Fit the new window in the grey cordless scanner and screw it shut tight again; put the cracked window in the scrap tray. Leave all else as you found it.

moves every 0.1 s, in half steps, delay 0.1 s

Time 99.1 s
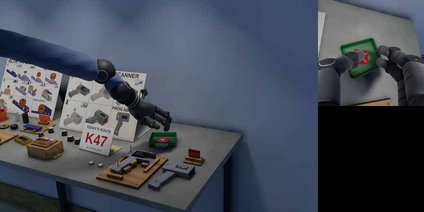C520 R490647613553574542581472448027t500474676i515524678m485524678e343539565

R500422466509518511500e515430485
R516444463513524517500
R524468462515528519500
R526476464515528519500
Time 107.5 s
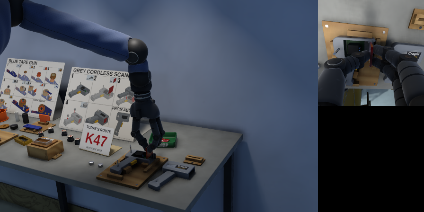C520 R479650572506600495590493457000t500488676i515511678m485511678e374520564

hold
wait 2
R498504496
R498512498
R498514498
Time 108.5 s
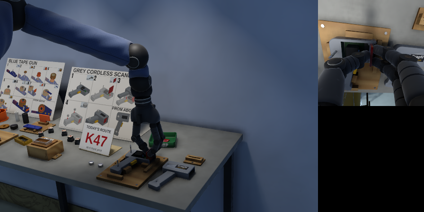C520 R479655571505600495591493458000t500488676i515511678m485511678e375523565

hold
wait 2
Rt500505498i500496498m500496498
Rt500499500i500499500m500499500
Rt500498500i500502500m500502500
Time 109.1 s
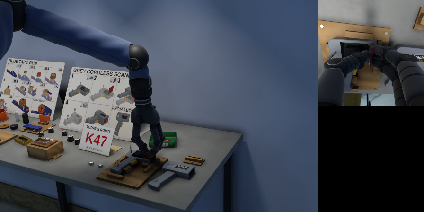C520 R479656571505600495590493458001t500488676i515511678m485511678e375524565

R498494498t500497500i500503500m500503500
R498480498t500497500i500504500m500504500e508492497
R502464496500504500500t500492500i500508500m500508500e510478493
R515452487502522500500t500485500i500516500m500515500e523466488
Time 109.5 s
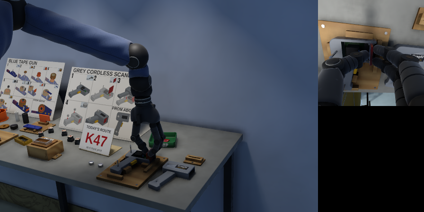C520 R479653572505600495590493458007t500484676i515514678m485514678e375523565

R531450476504546500500t500478500i500522500m500522500e543458483
R550464465506572500500t500475500i500525500m500525500e571454479
R563486456506590500500e591462480
R569498451506598500500i500510500e601468478
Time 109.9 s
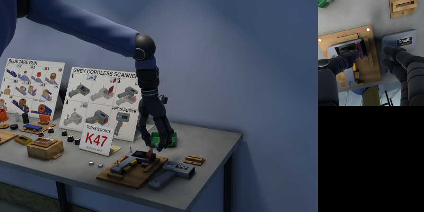C520 R487646566504600496567495426055t500460677i515538678m485538678e382513561

R571498451504600500500e600468472
R567494452504600500500t500499500e600470468
R565496452504600500500e600472464
R561514454504594500500e600486466
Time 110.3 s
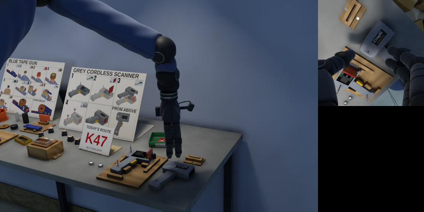C520 R502646557501600498499498400067t500454676i515544678m485544678e402504555

R554534461504580500500e594504472
R535546476502550500500
R511546491
R498528496500504498500
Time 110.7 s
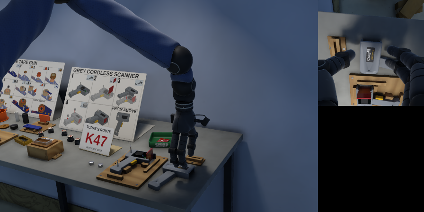C520 R512654550499600500453499412068t500454676i515544678m485544678e420502549

R496506498
hold
hold
hold
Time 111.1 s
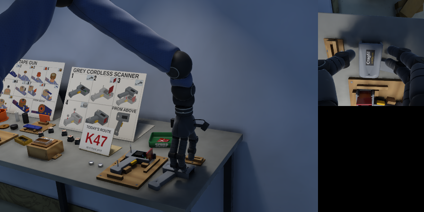C520 R512656550500600500452500412068t500454676i515544678m485544678e421505550

hold
R500506498t500497500i500503500m500503500
R500516498
R500524498i500503500m500503500
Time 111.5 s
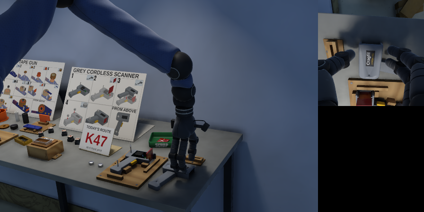C520 R512658550500600499452500412070t500453676i515545678m485545678e421506550

R500524498500498500500
R500520498
R500514498
R498506498
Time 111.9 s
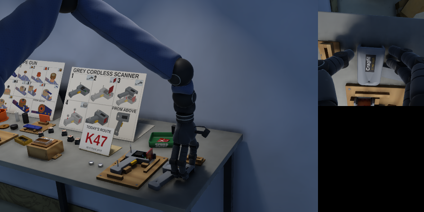C520 R513663550500600499453499412073t500451676i515547678m485547678e423510551

hold
hold
hold
R500496498500502500500t500505500i500495500m500495500
hold
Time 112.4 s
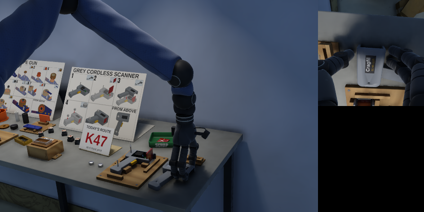C520 R512664550500600499453500412073t500451676i515547678m485547678e423511552

R498496498500502500500t500505500m500495500
Rt500505500i500495500m500495500
Rt500505500i500495500m500495500
Rt500505500i500495500m500495500
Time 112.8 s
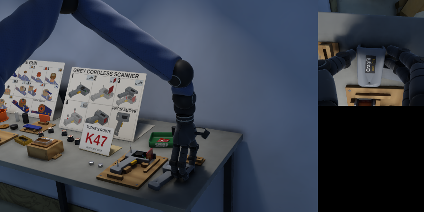C520 R512664550500600499452499412063t500457677i515542678m485542678e423510552

Rt500505500i500495500m500495500
Rt500503500i500498500m500498500
Rt500511498i500493499m500492499
R500496498t500518495i500487497m500487497
R500486498t500520495i500485497m500485497
R498470496t500521494i500483496m500483496
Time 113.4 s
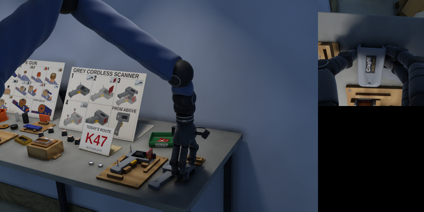C520 R513664550500600499452499412055t500461676i515538678m485539678e423510552

R498446496t500520495e495472488
R496428498e491460485
R483416509e477454485
R467418520500498500500e461456488
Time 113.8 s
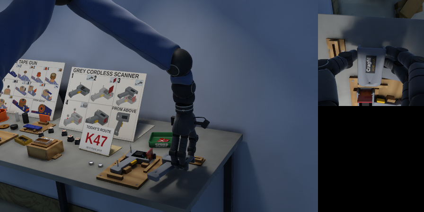C520 R512652550500600499452500412054t500462676i515538678m485538678e420504549

R440448534e450472499
R421478549500498502500e443488510
R411496556498496502500e441498516
R411498554
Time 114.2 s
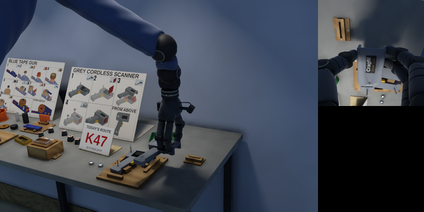C520 R499644559500600500453500412054t500462676i515538678m485538678e407495549

R413496552500498502500
R419496547500498502500
R436500536500498502500
R457502523500498502500
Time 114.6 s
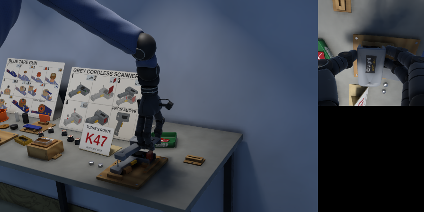C520 R481644570500600499455499411054t500462676i515538678m485538678e393494551

R479502511
hold
hold
hold
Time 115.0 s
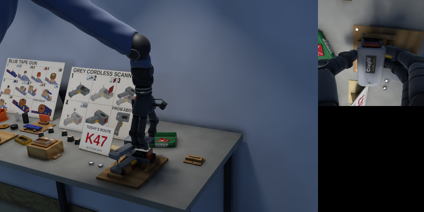C520 R478645572499600499456498410054t500462676i515538678m485538678e389494551

hold
hold
R500500496
R500504496
R498506498
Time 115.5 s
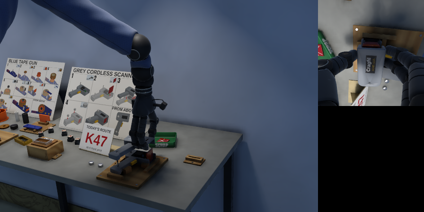C520 R478645572499600499456499410054t500462676i515538678m485538678e389494551

R498504498
R498504498
R498506496
hold
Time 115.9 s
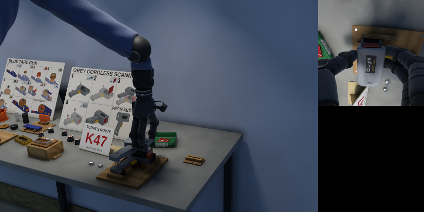C520 R478647572499600499456499410054t500462676i515538678m485538678e389496552

hold
hold
R500498498500500502500
R500502498
R500504498
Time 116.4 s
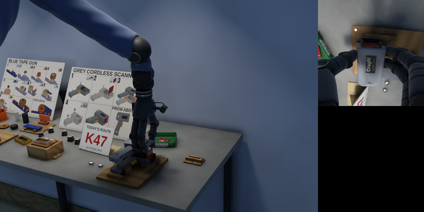C520 R478648572498600499456498410054t500462676i515538678m485538678e390496552

R498506498e514510503
R498506498e514510503
R498508498e514514505
R498514498e513520509
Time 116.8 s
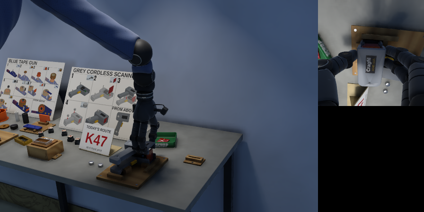C520 R478650572498600499456498410054t500462676i515538678m485538678e391497552

R498518498e515522511
R500516496
R500512496
hold
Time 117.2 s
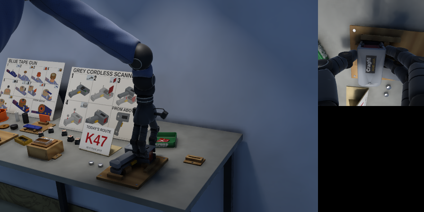C520 R478654572498600499456498410054t500462676i515538678m485538678e392500554

hold
R498498498
hold
Rt500515497i500488498m500487498
Rt500505499i500496499m500496499
R498496498500502500500t500499500i500501500m500501500
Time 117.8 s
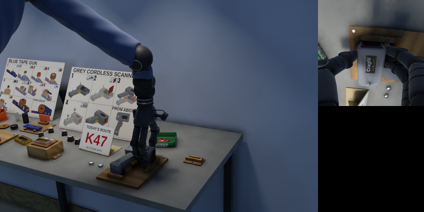C520 R478655572498600499456498410054t500462676i515538678m485539678e392500554

Rt500498500i500502500m500502500
Rt500497500i500503500m500503500
Rt500496500i500504500m500504500
Rt500491500i500508500m500507500
R500486498t500493500i500506500
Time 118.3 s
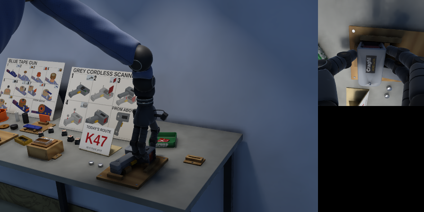C520 R478655572498600499455498411061t500458676i515542678m485542678e392500554

R500476498m500504500
R498460498500498500500
R498450496
R498448496
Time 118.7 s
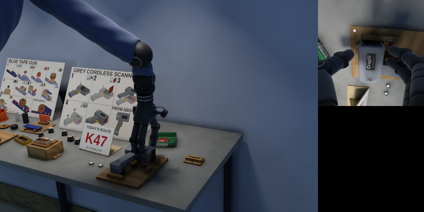C520 R478651572498600499455498411073t500451676i515547678m485547678e391498553

R498456498
R498472500
hold
R500498498
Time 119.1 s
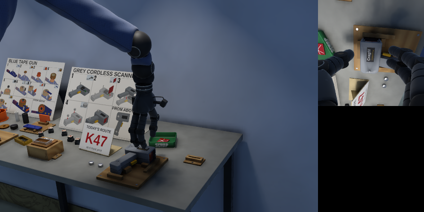C520 R478642572498600499456498410073t500451676i515547678m485547678e389493550

hold
hold
hold
R498496496
R498496496
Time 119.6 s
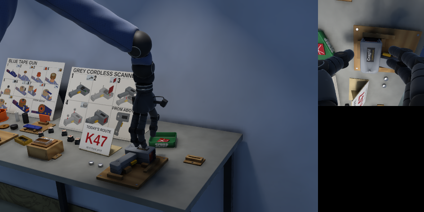C520 R478642572498600499456498410073t500451676i515547678m485547678e389493550

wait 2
Rt500497501i500502501m500502501
Rt500487504i500513503m500513503
Rt500476504i500525503m500525503
Rt500466501i500537500m500537500
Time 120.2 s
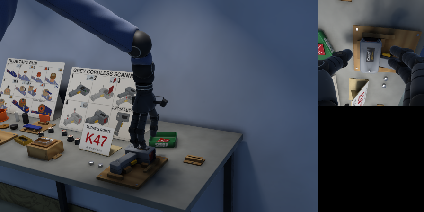C520 R478642572498600499456498410088t500444679i515554680m485554680e389493550

Rt500472498i500527498m500527498
Ri500519497m500520496
Rt500489497
Ri500505499m500505499
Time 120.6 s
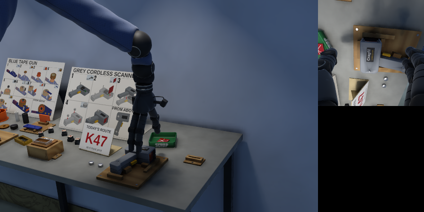C520 R478642572498600499456498410152t500412678i515587679m485588679e389493550

Rt500497499
R492488499t500509500i500492500m500491500e504498498
R480476499t500513500i500488500m500488500e492486493
R452474501500502500500i500489499m500489499e467484492
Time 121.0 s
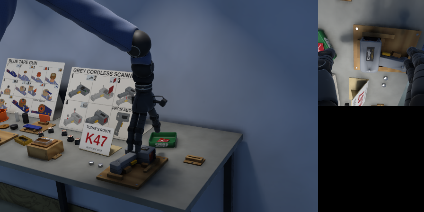C520 R477641572498600499455498410150t500412678i515586679m485585679e389492550

R420488505t500509499i500490499m500490499e440492498
R396500511500502498500t500507500i500489500m500489500e422498501
R388506511t500507500i500488500m500488500e418498499
R386506509t500506500i500488500m500488500e418498495
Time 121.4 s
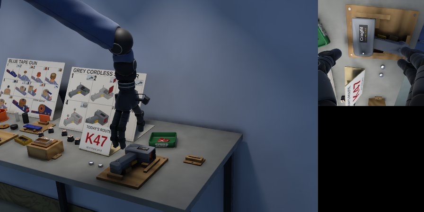C520 R460640574499600499454499411124t500424677i515571678m485571678e376488548

R388506509500502500500t500507500i500488500m500488500e419500493
R390506509502502500500t500507500i500488500m500488500e421502491
R388510509t500508499i500488500m500488500e423504491
R402530508500502500500t500508500i500488500m500488500e438520500
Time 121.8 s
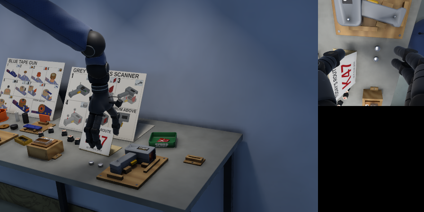C520 R436642576500600500453500412102t500432677i515557678m485557678e356487545

R428558507t500509500i500488495m500488495e463540518
R458572503t500510500i500488490m500488490e490552531
R482564501t500510500i500487484m500487483e506548532
R494542496t500510500i500488487m500488487e512536523
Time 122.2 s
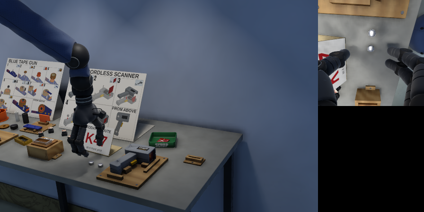C520 R423654577500600499452499412075t500443677i515541671m485541671e346493547

R498516496t500511494i500489492m500489492
Rt500512489i500491497m500491498
Rt500512484m500496499
R500496498t500512487m500496499
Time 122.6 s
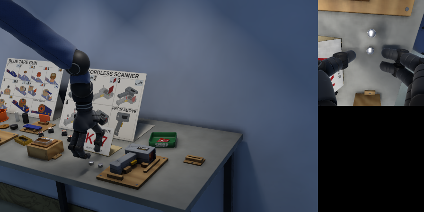C520 R423658577500600500452499412047t500458669i515528661m485528661e346497549

Rt500510492
Rt500508497
R502498500t500506499
Rt500495503i500497499m500498500
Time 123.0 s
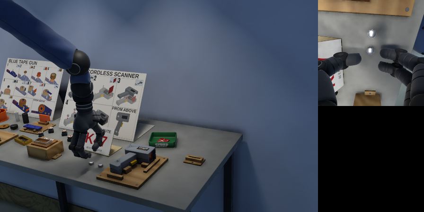C520 R423658577500600500452499412033t500470658i515526660m485526660e346497549

Rt500502500i500499499m500500501
hold
Ri500501500m500501500
R498500498
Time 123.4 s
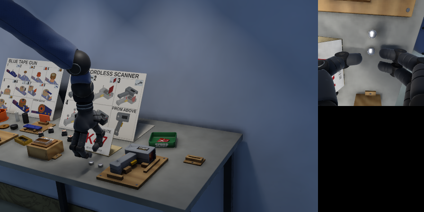C520 R423659578500600500452499412031t500472659i515525660m485525661e347497550

R498514498
R498530498
R498540498
R498540498
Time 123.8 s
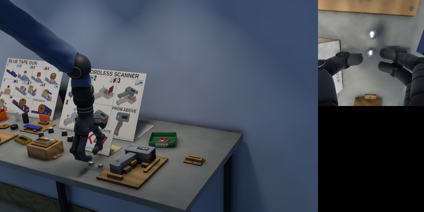C520 R423663578500600499452499412030t500473659i515525660m485526660e347500551

R498532498502500500500
R498520498e497534516
R498508496e493528512
hold
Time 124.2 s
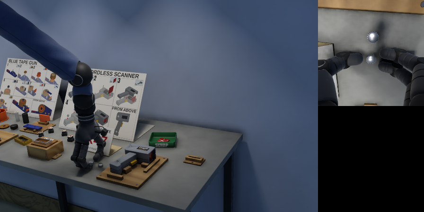C520 R423670578500600500452500412030t500473659i515525660m485526660e347506555

hold
hold
hold
hold
R496496498
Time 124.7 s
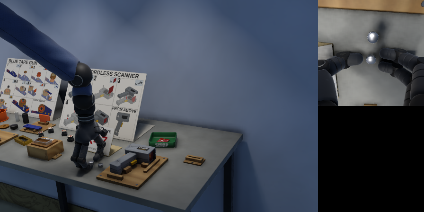C520 R423670578500600500452500412030t500473659i515525660m485526660e346508555

hold
hold
hold
R498498498t500504500i500495500m500495500
hold
